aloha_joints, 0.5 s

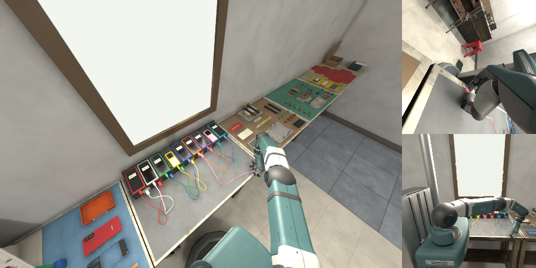R joints -37 88 33 104 145, 477 322 -2, -37 15 -91, -43 -90 3, 0, tips 18 37 105, 19 57 106, 6 43 68. Torso joints 698. Base. Head 52 50. Camera -14 233 825, 40 51 -77, 79 -62 0
[-0.644, 1.528, 0.575, 1.814, 2.527, 0.00, 0.018, 0.037, 0.105, 0.019, 0.057, 0.106, 0.006, 0.043, 0.068, 0.698, 0.000, 0.000, 0.000, 0.908, 0.873]

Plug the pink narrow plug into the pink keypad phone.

[-0.649, 1.488, 0.612, 1.819, 2.501, 0.00, 0.018, 0.041, 0.103, 0.019, 0.052, 0.105, 0.006, 0.043, 0.064, 0.698, 0.000, 0.000, -0.001, 0.908, 0.873]
